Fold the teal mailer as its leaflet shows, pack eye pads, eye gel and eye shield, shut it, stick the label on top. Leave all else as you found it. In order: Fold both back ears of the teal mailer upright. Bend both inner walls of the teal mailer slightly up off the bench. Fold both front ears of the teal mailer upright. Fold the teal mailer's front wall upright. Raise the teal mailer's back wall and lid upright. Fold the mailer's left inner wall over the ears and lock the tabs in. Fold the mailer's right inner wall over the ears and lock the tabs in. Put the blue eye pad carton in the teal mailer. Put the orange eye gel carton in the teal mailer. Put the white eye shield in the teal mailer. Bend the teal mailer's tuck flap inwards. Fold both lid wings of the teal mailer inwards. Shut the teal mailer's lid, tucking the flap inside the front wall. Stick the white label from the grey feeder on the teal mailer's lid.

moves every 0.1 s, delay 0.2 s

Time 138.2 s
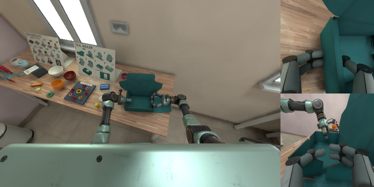C557 R520665341400507506505485599007t500487629i512512630m488511631e570624268 L472681347539585535592466479017t500518629i512484630m488484630e449629247 E500557

R501510496499500501500 L500497500i500515492m500514493
hold
Rm500502501
hold
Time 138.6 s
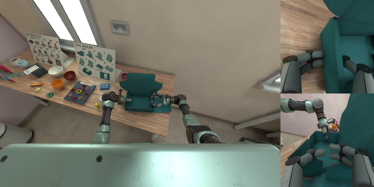C557 R520665341400507506505485599007t500487629i512512630m488512630e570623268 L472681347539585535592466479016t500518629i512484630m488485630e449629247 E500557

hold
hold
L500497500
L500496500
Rt500496501
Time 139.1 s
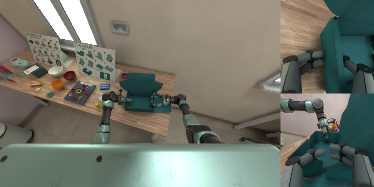C557 R520665341400507506505485599008t500487629i512512630m488512631e570623268 L472681347539585535592466479016t500518629i512485630m488485630e449629247 E500557

hold
L500499500
hold
L500499500500501498500
L500499500499502495500
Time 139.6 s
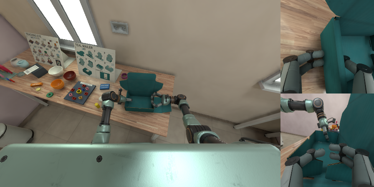C557 R520665341400507506505485599008t500487629i512512630m488512631e570623268 L472680347539585535592466479015t500518629i512485630m488485630e449629247 E500557

Rt500497502 L500500500499504491500
L500500500499505489500
L501500500499504490500
L502499500500503493500t500487494i500515492m500514493
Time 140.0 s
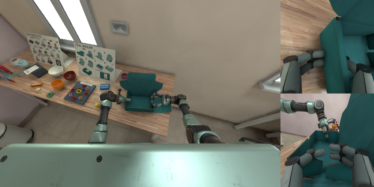C557 R520665341400507506505485599008t500487630i512512630m488512631e570623268 L472680347549581533587457475011t500515628i512487629m488487629e443630249 E500557

L502499500
hold
hold
Rt500497501
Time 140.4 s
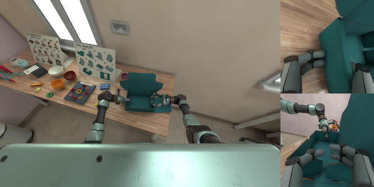C557 R520665341400507506505485599008t500487630i512512630m488512631e570623268 L472680347554578532584453473011t500515629i512487629m488486629e441630250 E500557

L503500501503500500500t500493496i500508496m500507496
L504502502510499503500t500500499i500501500m500501500
L504502503516498503500t500499500
L503501503519498502500t500499500
Rm500499500 L503501503519499500500i500501500
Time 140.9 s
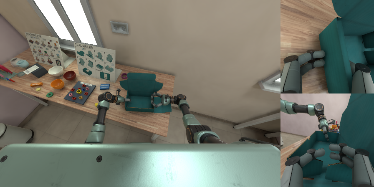C557 R520665341400507506505485599009t500487630i512512630m488513631e570623269 L472681348551577539586458471011t500515629i512487630m488487629e443630245 E500557

R502510495t500497501 L502501503519501498500m500501500
L502503502517502498500t500499499i500502499
L501508500513501499500
Rt500497501 L501512498509501499500t500498499i500504498m500503499
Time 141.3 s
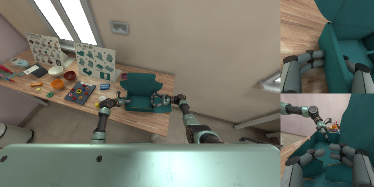C557 R520665341400507506505485599008t500487630i512512630m488513631e570623269 L473679350551563558586466461013t500516630i512485630m488485630e443630238 E500557

L501515497i500502499m500501500
L501517496t500495498i500503499m500503499
Rm500499499 L501518496t500493497i500505498m500504498
L501519496t500492496m500505498
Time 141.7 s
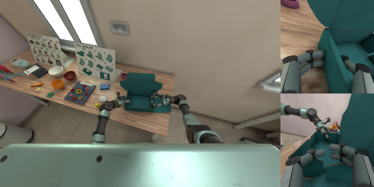C557 R520666341400507506505485599007t500488629i512512630m488513631e570623270 L472678352551559563586468460013t500516629i512485630m488485630e442631238 E500557

Rm500498499 Lt500493497i500505498
Rt500495501 Lt500494497
Rt500495502 L501519495
Lt500495498m500504499
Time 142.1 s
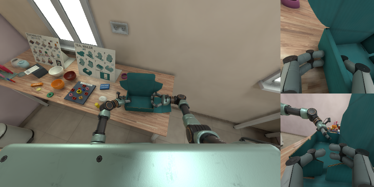C557 R520665341400507506505485599007t500487629i512512630m488512630e569623270 L472678352550559563586469461011t500514628i512486630m488485629e442631238 E500557

Li500504499
hold
Lt500498499i500502499m500502499
L501520495t500500499i500501500m500501500
Rm500499500 Lt500501500i500499500m500499500
L501520496t500499500
L501520496
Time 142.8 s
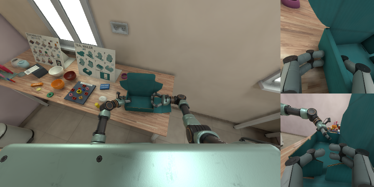C557 R520665341400507506505485599008t500487629i512512630m488512630e570623270 L472678352550559563586468461013t500516628i512486630m488485629e442631238 E500557

Lt500498500
Li500501500m500501500
Lt500499501i500500501m500499501
L500520496t500493497i500504498m500504499
Lt500487493i500509496m500509496
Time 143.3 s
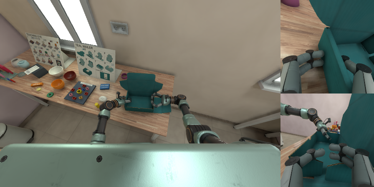C557 R520665341400507506505485599008t500486630i512512630m488511630e570623270 L472679352551560562586468461015t500517629i512485630m488484630e442631239 E500557

Rm500501500 Lt500483489i500513493m500513493
Rt500497501 Lt500485491
L501521496t500487492i500512494m500511494
Lt500488493i500511494
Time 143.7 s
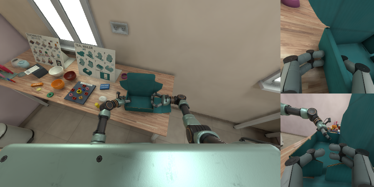C557 R520665341400506506505485599008t500486630i512512630m488512630e569623270 L472679352550560563587469461010t500513627i512486630m488485630e442631239 E500557

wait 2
Rt500498501 L501522496t500489494i500510495m500510495
L501523496t500492496i500507497m500507497
L501524496t500494497i500506497m500505497
L501525496t500496498i500505498m500504498
Rt500497502 Lt500497498i500504498
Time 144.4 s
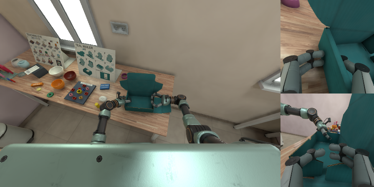C557 R520665341400507506505485599008t500487629i512512630m488512630e570624270 L472678352550560563586470460011t500513628i512485630m488485630e443631239 E500557

Rm500499501 L500526496m500503499
Lm500504499
Lt500495498i500505499
Lt500494497i500506498m500505498
Rt500498501m500499499
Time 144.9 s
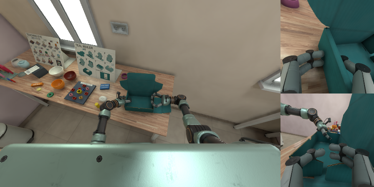C557 R520665341400507506505485599008t500487630i512512630m488512631e569624270 L472679353550560563586470460012t500514628i512485629m488485629e442631239 E500557

Lt500495498i500504499m500504499
Lt500498500i500502500m500501500
Rt500498500 L500527495t500501500i500499500m500499500
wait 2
Rm500500499 L500526495
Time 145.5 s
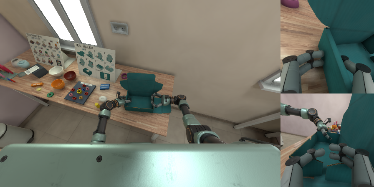C557 R520665341400506506505485599008t500487630i512512630m488512631e569624270 L472679353551560562586469459015t500516628i512485629m488484629e442631240 E500557

Li500501500m500501500
Lt500497500
Rm500501500 Lt500499501i500501501m500501501
Rm500501501 L500527495t500497500i500501500m500501500
Rt500498501 L500528495t500493497i500504498m500504498
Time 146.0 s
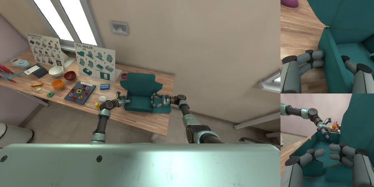C557 R520665341400506506505485599008t500487629i512512630m488512630e569624270 L472679353551560562586470459016t500517629i512484630m488484630e442631240 E500557

L500529495t500489495i500507497m500507497
L500531495
L500532495t500493497m500507497
L500534495i500507497m500506497
L499535494t500495498i500506497
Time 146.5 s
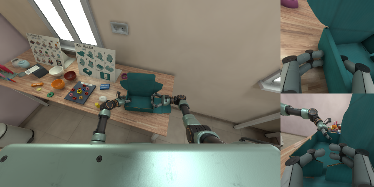C557 R520666341400507506505485599008t500487629i512512630m488512631e570624271 L473679353551559562586470458012t500513627i512484630m488484630e442631240 E500557

L499536494t500496498m500506498
L498537494
Lm500506498
L498537493
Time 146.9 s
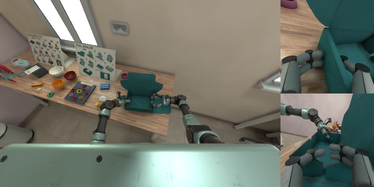C557 R520666341400507506505485599008t500487629i512512630m488512631e570624271 L473679354552559562585470457013t500514627i512484630m488484629e442631241 E500557

hold
Lt500494498i500507497m500507498
Lt500490495i500511495m500511496
L498536493t500487493i500513494m500513494
hold
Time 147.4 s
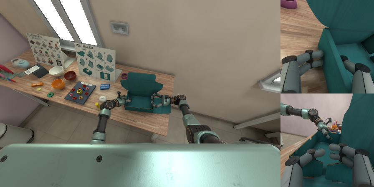C557 R520666341400507506505485599008t500487630i512512630m488512631e570624271 L473679354552559562585470457012t500513627i512484630m488484630e442631241 E500557

Rm500499500
Rt500499501
hold
Rt500496500i500503500m500503500 Lt500491494i500512494m500511495
Rt500495500m500504500 L498530493502502498500t500496498i500505498m500505498
L498523495502504498500t500500499i500501500m500501500
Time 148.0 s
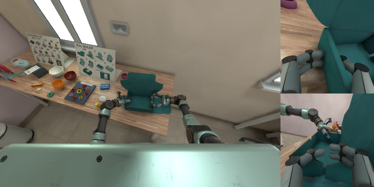C557 R520665341400507506505485599009t500486630i512512630m488512631e570624271 L473678354552559562585470458011t500512627i512484630m488483630e442631241 E500557

Rt500495501m500504501 L499516496503504498500t500499500i500501500
R500510499 L499510497t500498499
R500509498498500500500m500504501 L500505499
R500508497 L501503500
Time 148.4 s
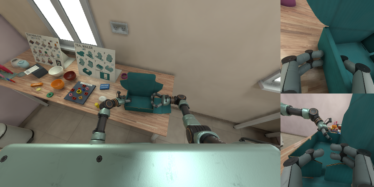C557 R520665341400506506505485599013t500484629i512515630m488514630e569624269 L472678352552561560585469457013t500514628i512483630m488483630e441631240 E500557

R500508497498500501500t500496502 L500503500i500501500
R501508497 L500503499t500497499m500501500
hold
Lt500496498i500502499
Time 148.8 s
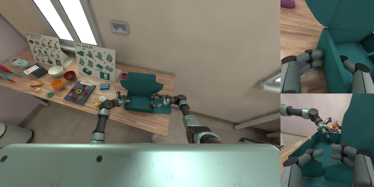C557 R520665340400507505504486599015t500483629i512515630m488515631e570624268 L473678352554559561584469455013t500513627i512483631m488483630e442631238 E500557

Lm500502499
R501508497497500501500t500497501 L499504499
R500505497495500501500 L500501499t500496498i500503499
R500503497493501501500m500501501 L500499500
R501503497t500499501 Li500504498m500503499
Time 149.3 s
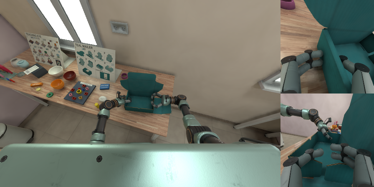C557 R520665340400506505504487599015t500483629i512515630m488516631e570624268 L473678352554558561584469455013t500513627i512482631m488482630e441631238 E500557

Rt500501500
R501504498497500501500t500503499
R500504498m500499500 Li500505498m500504499
hold
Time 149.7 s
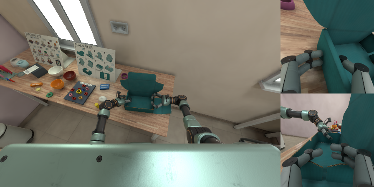C557 R520665339400506506505490599017t500482630i512515630m488517631e570624266 L474677352554558561584469454013t500512627i512482631m488482630e442630238 E500557

Rm500499499 Lt500496497
Rm500499499 Li500506497
Rt500495500i500506500m500504499 Lm500505498
R500501499499505500500t500488500i500513500m500513499
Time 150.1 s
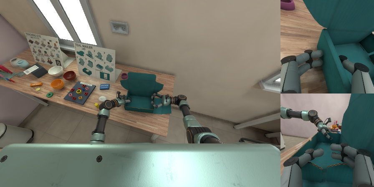C557 R520665339400506506505490599015t500484629i512515630m488516631e570624266 L473677352554558561584470454012t500512627i512482631m488482630e441630238 E500557

R500499499500508500500m500515499 Li500507497
R501498498m500514500 Lm500505498
R500497499499502501500m500510500 Lt500496496
R500498499 Lm500505498
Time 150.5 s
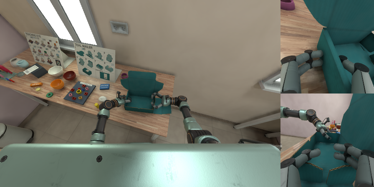C557 R520664339401507512511489599036t500473630i512526631m488527630e571626260 L473677351554558561584470454012t500512627i512483630m488483630e441630237 E500557

R499499498m500501500 Lm500505498
R500502498
R500505499m500497501
R499507499m500497501 Lt500495496
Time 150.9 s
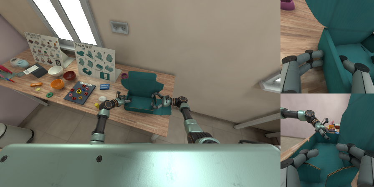C557 R520664339401506513512490599042t500472629i512528631m488533630e571626260 L473677351555558561583469454011t500512627i512484630m488484630e441630237 E500557

R499509499t500501500i500499500m500499501
R500509498t500504499i500497499m500497499
Rt500507497i500494498m500494498 Lt500494497
Rt500508497i500494498m500493498
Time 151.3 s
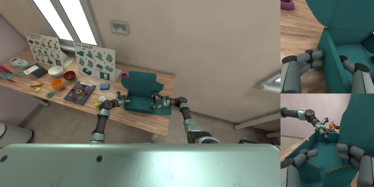C557 R520665339401506513512489599041t500472629i512527631m488532631e570626262 L474678352555558561583470454011t500512627i512484630m488483630e441630238 E500557

Rt500505498
Rt500502500i500499500 Lt500494496
R500508496497500501500t500498501i500502501m500498500
R500507495t500493502i500507502m500500501
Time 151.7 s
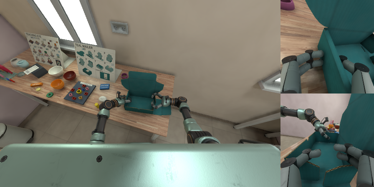C557 R520665340401507513512488599030t500478627i512521629m488529629e570626262 L474678352555558561583470454011t500512627i512484630m488483630e441631238 E500557

Rt500490503i500509502m500502501
R500508495t500490503
Rt500491502
Rt500492501i500502500m500501500
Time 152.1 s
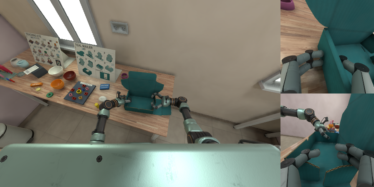C557 R520665339401507513512489599039t500473629i512528631m488531630e570626261 L473677352555558561583469454011t500512627i512484630m488483630e441630238 E500557

R500508495 Lt500494495m500505497
Rt500494500
hold
Rt500499500i500498499m500499500
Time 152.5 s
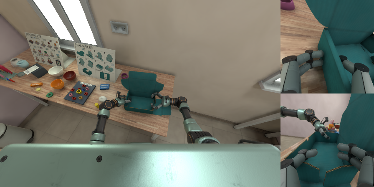C557 R520665339401507513512489599046t500468630i512531631m488532630e570626261 L474677352555558561583470454011t500512627i512484630m488483630e441630238 E500557

Rt500503500i500497499m500497500
Lt500499500i500503499m500502499
Rt500496507i500505507m500504507 L499502500501503499500
Rt500479514i500522514m500519514 L499505500501505499500t500497500i500504499m500503499
